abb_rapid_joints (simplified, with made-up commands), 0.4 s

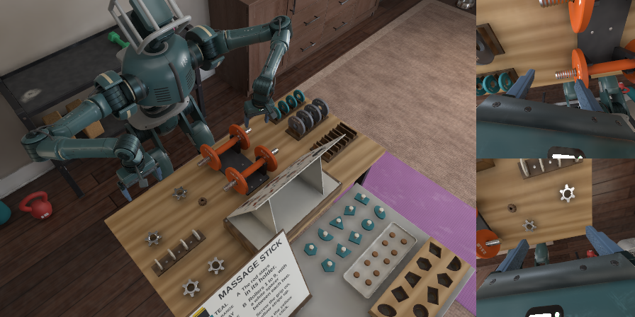R joints 122 70 -108 112 -75 99 -139, 389 -335 248, -2 0 -100, 0 -100 0, 110. L joints 111 49 -111 116 107 -83 39, 380 197 163, -13 0 -99, -39 -92 5, 77. Torso joints 352. Base. Camera 1085 -508 1216, -46 39 -79, 67 74 -3
T_ROB_R: MoveAbsJ [122.4,70.3,-107.5,112.0,-74.8,99.0,-138.9], v10, fine, tool0;
T_ROB_R: g_MoveTo 110.0;
T_ROB_L: MoveAbsJ [111.1,49.2,-111.2,115.6,107.1,-83.2,38.5], v10, fine, tool0;
T_ROB_L: g_MoveTo 77.2;
Set_torso [352.4];
Set_base [0.0,0.0,0.0];

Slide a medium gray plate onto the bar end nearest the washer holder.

T_ROB_R: MoveAbsJ [122.4,70.3,-107.5,112.0,-74.8,99.1,-138.9], v10, fine, tool0;
T_ROB_L: MoveAbsJ [106.9,60.0,-111.7,111.7,98.1,-82.7,-7.6], v300, fine, tool0;
T_ROB_L: g_MoveTo 110.0;
Set_base [-0.1,0.1,0.0];
